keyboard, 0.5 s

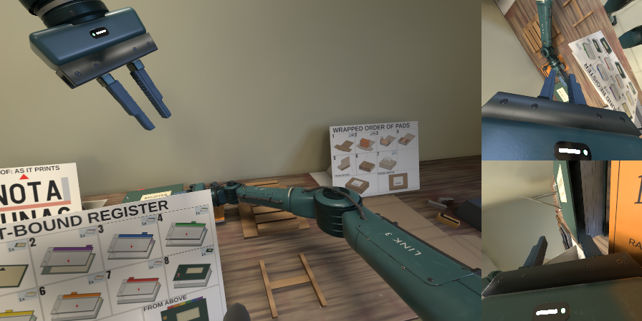R -227 418 374, -98 19 -10, 19 98 4, 60. L -140 79 258, 32 93 17, -55 33 -77, 24. Base. Camera 495, 0 54 84, 100 0 0

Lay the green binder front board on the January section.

R> d40 r8 w2 e2 x1
